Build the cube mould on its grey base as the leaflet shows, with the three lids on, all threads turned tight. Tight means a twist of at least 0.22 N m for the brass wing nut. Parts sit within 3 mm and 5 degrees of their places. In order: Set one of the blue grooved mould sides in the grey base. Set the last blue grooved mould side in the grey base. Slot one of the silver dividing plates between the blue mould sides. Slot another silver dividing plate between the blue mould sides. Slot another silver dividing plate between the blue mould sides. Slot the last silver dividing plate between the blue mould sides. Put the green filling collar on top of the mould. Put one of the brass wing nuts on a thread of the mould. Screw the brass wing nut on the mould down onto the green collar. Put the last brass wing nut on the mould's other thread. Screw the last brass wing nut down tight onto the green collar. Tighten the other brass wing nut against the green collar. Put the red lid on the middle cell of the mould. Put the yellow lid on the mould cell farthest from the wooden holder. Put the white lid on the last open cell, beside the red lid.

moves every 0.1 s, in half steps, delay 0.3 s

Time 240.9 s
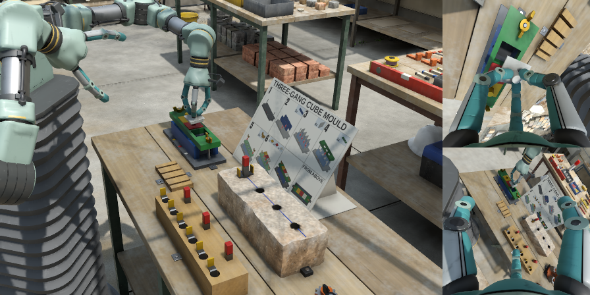C529 R432592510538558572589498454142t500418647i571541647m429541647e404614426 L482669611488597480494479402013t500514646i512493646m487492646e433598666

L497504500
hold
hold
hold
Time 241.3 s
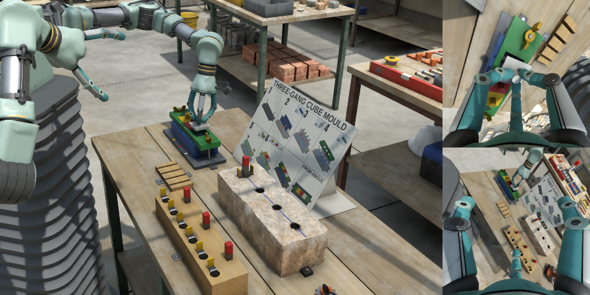C529 R431592510538558572589498454142t500418647i571541647m429541647e404614426 L484675611485596478495477403013t500514646i512493646m487492646e436601663

hold
hold
hold
hold
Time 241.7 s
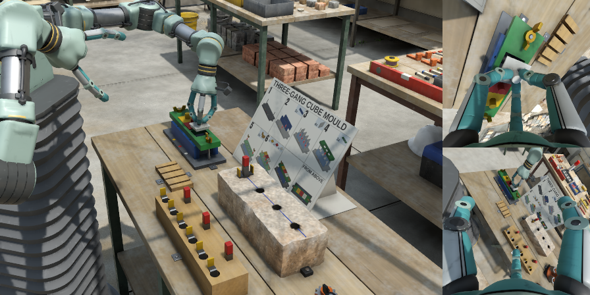C529 R431592510538558572589498454142t500418647i571541647m429541647e404614426 L484675610485596478495477403013t500514646i512493646m487492646e436601663

L497498500
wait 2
L496498499
L497502497500502500500
L497508497501504499500
L499510499
L499512499
L499512499500502500500
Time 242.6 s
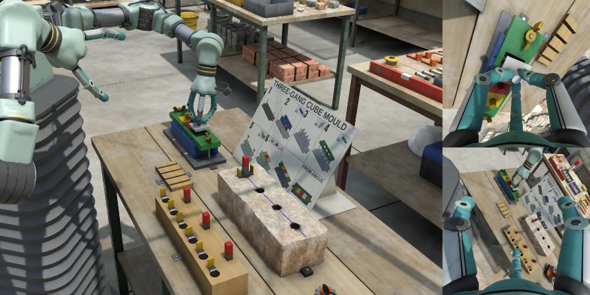C529 R431592510538558572589498454142t500418647i571541647m429541647e404614426 L484676611485596478494477403013t500514646i512493646m487492646e436601663

L499512499
L497512500
L497510500
L496510499
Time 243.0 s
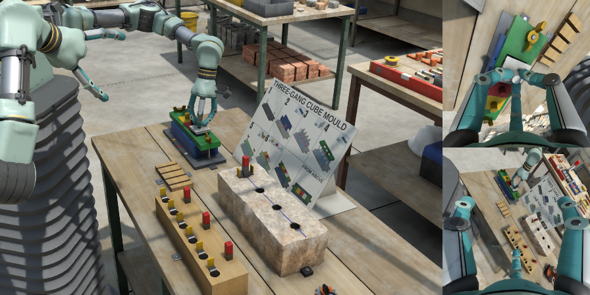C529 R431592510538558572589498454142t500418647i571541647m429541647e404614426 L485678610485597479493477403013t500514646i512493646m487492646e437602662

L496510499
L496508499
L499504499m513509492
hold
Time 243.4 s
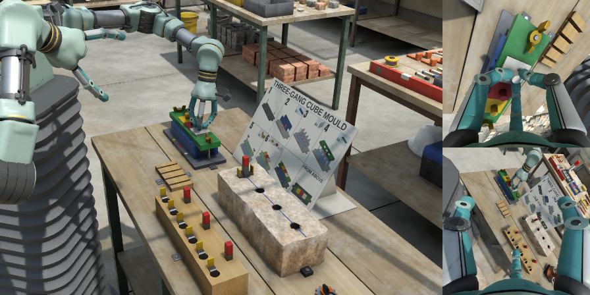C529 R431592510538558572589498454142t500418647i571541647m429541647e404614426 L485681610485597479492477403013t500514646i512493646m487492646e437603662

hold
Lt499491496i489506494m513508493
Lt500496498i494503497m506504497
L497496500t500501500i501500500m500499500
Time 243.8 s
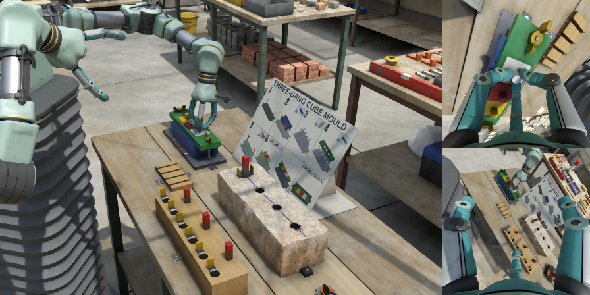C529 R431592510538558572589498454142t500418647i571541647m429541647e404614426 L485682610485597479492477403013t500514646i512493646m487492646e437604661

Lt500502500i501499500m499499500
L497492500t500502500i502499500m498499500
L496478499t500503500i503498500m497498500
L497460500t500509500i508495500m492496500
L496442501501500499500t500517500i515492500m486492500
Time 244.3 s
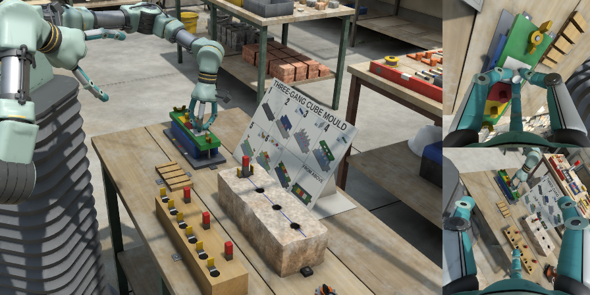C529 R431592510538558572589498454142t500418647i571541647m429541647e404614426 L485682610485597479492477403017t500516646i514492646m485491646e437604661

L497434508503498497500t500523500i520488500m480489500
L494436528510496487500t500518500m485491500
L493446554517494475500i510494500
L488462589531490457500
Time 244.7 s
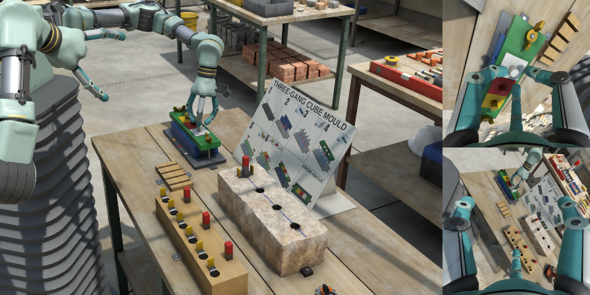C529 R431592510538558572589498454142t500418647i571541647m429541647e404614426 L484675611485597479492478403041t500529647i524486646m475486646e436602662

L486476616541484444500
L485486637542478443500
L486494647536474451500
L490500651525472468500
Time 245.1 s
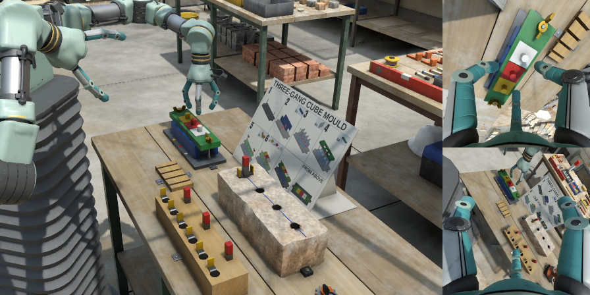C529 R431592509538558572589498454142t500418647i571541647m429541647e404614426 L484667621502599490494490401070t500543647i537478646m463479647e430597669

L491506653514472483500
L493510654507472496500
L493510654504472501500
L491510650504476501500
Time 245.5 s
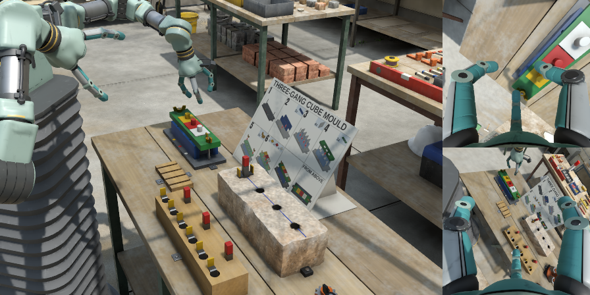C529 R431592510538558572589498454142t500418647i571541647m429541647e404614426 L483667647528595512509510401070t500543647i537478646m463478647e413596680

L492508641506480497500
L491504623507486496500
L491502603507490496500
L494498578
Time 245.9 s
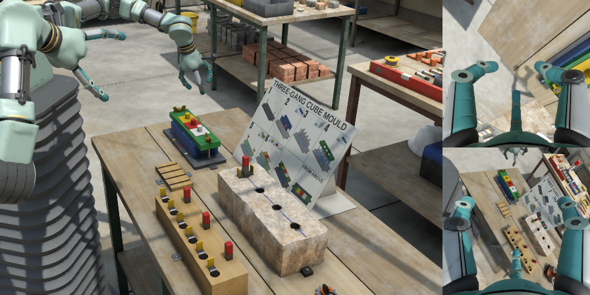C529 R431592510538558572589498454142t500418647i571541647m429541647e404614426 L482669673525595518524512404070t500543647i537478646m463478647e403596684

L496498557503498497500
L498496532
hold
hold
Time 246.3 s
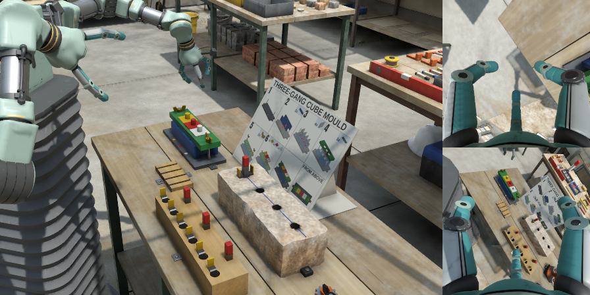C529 R431592510538558572589498454142t500418647i571541647m429541647e404614426 L481670690526594523530515406070t500543647i537478646m463478647e398596686

hold
hold
hold
hold
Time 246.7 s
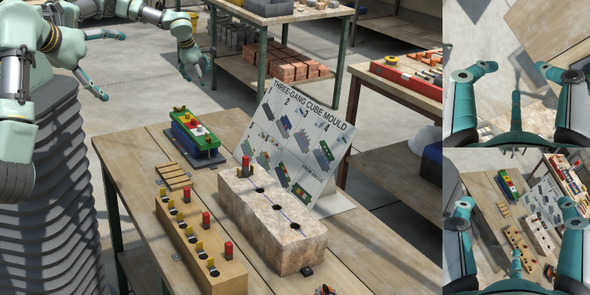C529 R431592510538558572589498454142t500418647i571541647m429541647e404614426 L481670693527594523530515406070t500543647i537478646m463478647e397595686

hold
hold
hold
hold
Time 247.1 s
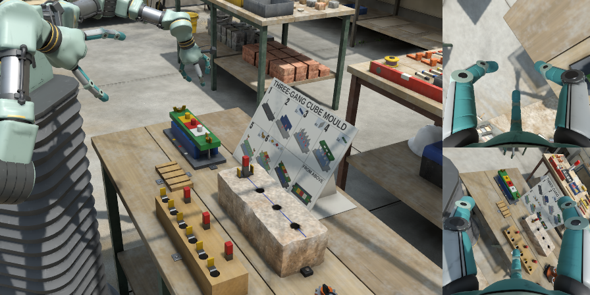C529 R431592510538558572589498454142t500418647i571541647m429541647e404614426 L481670693527594523530515406070t500543647i537478646m463478647e397595686

hold
hold
hold
hold
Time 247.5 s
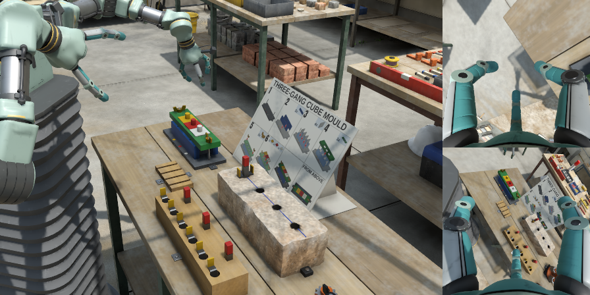C529 R431592510538558572589498454142t500418647i571541647m429541647e404614426 L481670693527594523530515406070t500543647i537478646m463478647e397595686

done
